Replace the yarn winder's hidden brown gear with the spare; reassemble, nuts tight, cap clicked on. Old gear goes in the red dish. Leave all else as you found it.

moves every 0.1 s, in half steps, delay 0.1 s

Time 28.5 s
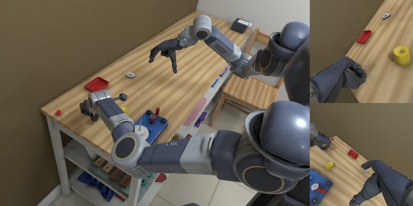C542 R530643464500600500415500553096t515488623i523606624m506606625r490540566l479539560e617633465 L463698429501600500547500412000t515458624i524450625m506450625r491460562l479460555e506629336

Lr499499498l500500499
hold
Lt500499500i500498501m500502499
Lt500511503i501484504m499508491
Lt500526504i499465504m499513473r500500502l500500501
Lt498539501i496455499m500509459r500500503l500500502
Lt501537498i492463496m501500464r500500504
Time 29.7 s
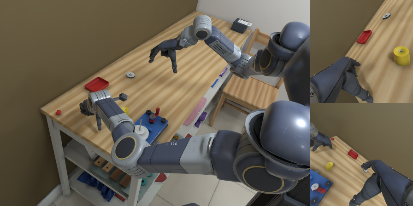C542 R530643464500600500415500553096t515488623i523606624m506606625r490540566l479539560e617633465 L463698429500600500547500412069t516511623i515398625m506457575r490459565l478460558e506629336

L501456497t500485501i500511500
L494444492503494501500t500487500
L486448482506484499500t500489500
L481460476510474498500t500487500i500508499
L477472471512468497500t500487500i500512500
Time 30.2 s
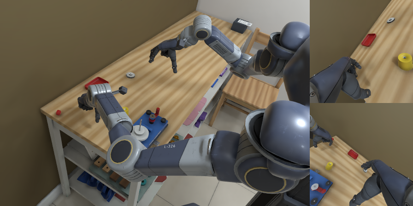C542 R530643464500600500415500553096t515488623i523606624m506606625r490540566l479539560e617633465 L461687427500600503555503416044t515492624i515410625m506457575r490459566l479461559e502628329

L474478470514466498500t500489500i500513500
L472478471514466498500t500501500i500502500m500500499e499508472
L475478472513466499500t500496500i500505500m500500498r500500499l500500499
L475480472513468499500t500499500m500499500r500501500l500500501
L474480470514468498500t500497500i500505500l500500501
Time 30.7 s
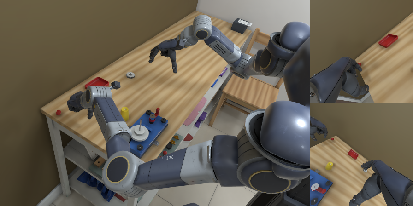C542 R530642464500600500415500553096t515488623i523606624m506606625r490540566l479539560e617633465 L453681420499599516579511439027t515482625i515423625m506457573r490459566l479461559e503631321

L472478471513466499500t500497499i500504499l500500501
L475478472513466499500t501491498i501509498m500500498r500499498l500500498
L474478470513466499500t500497500i500503500m500501500r500499500l500500499
L474480470513466499500t500494499i500506499m500500498r500499498l501500498e504506494
L473478472513466499500t499505501i499496501m500500501r500500501l501500501e501502497
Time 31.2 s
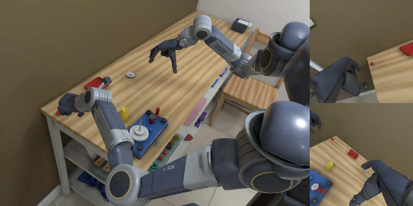C542 R530643464500600500415500553096t515488623i523606624m506606625r490540566l479539560e617633465 L445675413493596527594516470017t515475624i516430625m506457573r490459565l478461559e505635317

L473478472513466499500t500505501e502504499
L475480472514466498500e503504501
L475478472514468498500m500500501e503502503
L475478472513468499500
L475480472512466497500
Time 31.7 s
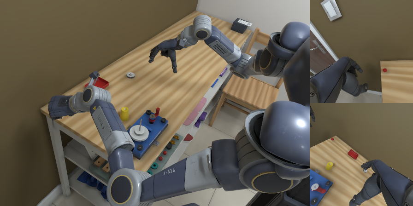C542 R529642464500600500415500553096t515488623i523606624m506606625r490540566l479539560e617633465 L437669406484592536599516503023t515480625i515427625m506456574r490459566l479461559e506636317

L475480472512466497500
L476478473513466499500
L476478473513466499500
L475478472513466499500
L475480472513466499500
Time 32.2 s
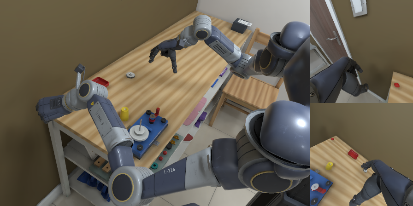C542 R529643464500600500415500553096t515488623i523606624m506606625r490540566l479539560e617633465 L429663398473588540592511537023t515480625i515427625m506456574r490459566l479461559e506636320

L476478473513466499500
L474478474513466499500e488482514
L476480473513468499500
L478480474513470499500
L482482479511474500500
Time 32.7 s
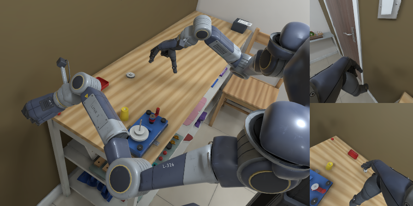C542 R529643464500600500415500553096t515488623i523606624m506606625r490540566l479539560e617633466 L421657391461583540576503565023t515480625i515427625m506456574r490459566l479461559e504632324

L487486484506480499500
L491492489504488498500
L498496494
hold
hold
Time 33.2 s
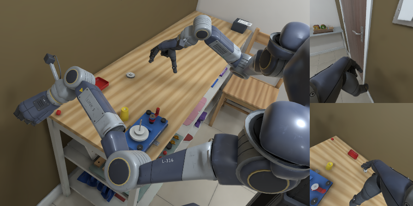C542 R530642464500600500415500553096t515488623i523606624m506606625r490540566l479539560e617633465 L418655389457581539567499575023t515480625i515427625m506456574r490459566l479461559e503630326

hold
R501504497 L501504497
R501514497e498514501 L501514497e498512501
R502528499e496530502 L501530497e498530501
R502542499e498542501 L501542497e501540502
R501552497e502548495 L502550499e501544502
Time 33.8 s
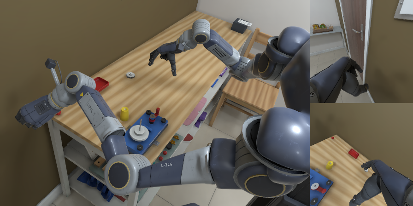C542 R530649464500600500415500553096t515488623i523606624m506606625r490540566l479539560e617639465 L418662389457581539567499574023t515480625i515427625m506456574r490459566l479461559e503636326

R501548497e500546496 L502548499e501542502
R502540499e498540501 L501540497e501540502
R502538499e498540501 L501536497e499540503
R503538497e498540501 L502538499e499540503
R501538497e498540501 L502538499e499540503
